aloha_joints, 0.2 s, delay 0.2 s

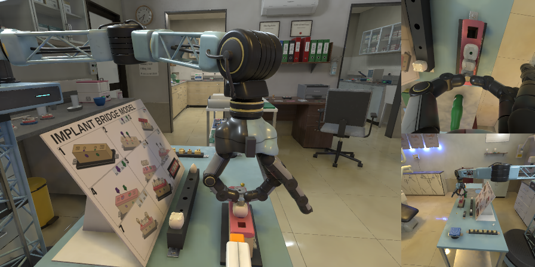R joints -25 87 -80 66 83 82 -52, 907 -91 965, 0 -1 -100, 98 19 0, 8, tips 0 -18 157, 30 115 164, 0 14 159, -30 115 164. Torso joints 641. Camera 916 -481 1224, -23 93 -29, 97 23 -1
[-0.439, 1.521, -1.402, 1.156, 1.454, 1.432, -0.901, 0.05, 0.000, -0.018, 0.157, 0.030, 0.115, 0.164, 0.000, 0.014, 0.159, -0.030, 0.115, 0.164, 0.641]

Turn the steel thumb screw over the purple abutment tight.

[-0.439, 1.535, -1.420, 1.158, 1.477, 1.442, -0.295, 0.00, 0.000, -0.016, 0.156, 0.030, 0.103, 0.172, 0.000, 0.010, 0.158, -0.030, 0.103, 0.172, 0.643]
